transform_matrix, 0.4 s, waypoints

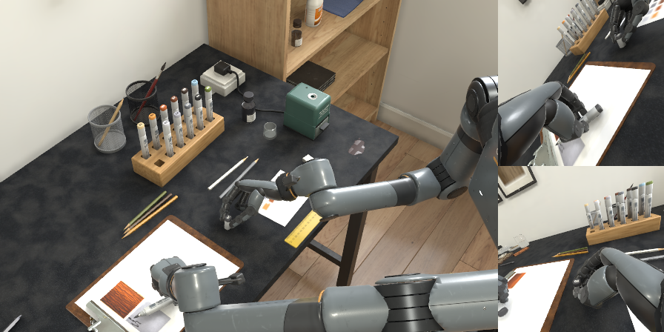R 609 -225 32, 65 50 -58, 60 -80 -1, 8, tips 16 35 123, 25 58 124, 6 59 124, -14 43 56. L 740 -44 29, 14 -1 -99, -40 92 -6, 9, tips 16 -34 123, 25 -60 124, 6 -59 125, -13 -41 58. Camera 663 602 1075, -8 -69 -72, -99 12 0
right matrix: 0.468 0.601 0.648 0.609 0.341 -0.799 0.495 -0.225 0.815 -0.011 -0.579 0.032; gripper: 0.008; thumb: 0.016 0.035 0.123; index: 0.025 0.058 0.124; middle: 0.006 0.059 0.124; ring: -0.014 0.043 0.056
left matrix: -0.908 -0.397 0.135 0.740 -0.402 0.916 -0.009 -0.044 -0.120 -0.063 -0.991 0.029; gripper: 0.009; thumb: 0.016 -0.034 0.123; index: 0.025 -0.060 0.124; middle: 0.006 -0.059 0.125; ring: -0.013 -0.041 0.058

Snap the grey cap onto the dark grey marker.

right matrix: 0.511 0.630 0.585 0.619 0.309 -0.769 0.559 -0.209 0.802 -0.105 -0.588 0.087; gripper: 0.000; thumb: 0.020 0.060 0.112; index: 0.024 0.043 0.118; middle: 0.006 0.049 0.119
left matrix: -0.930 -0.252 0.267 0.719 -0.258 0.966 0.013 -0.037 -0.261 -0.057 -0.964 0.085; gripper: 0.000; thumb: 0.022 -0.071 0.104; index: 0.023 -0.042 0.116; middle: 0.006 -0.039 0.113; ring: -0.013 -0.042 0.057
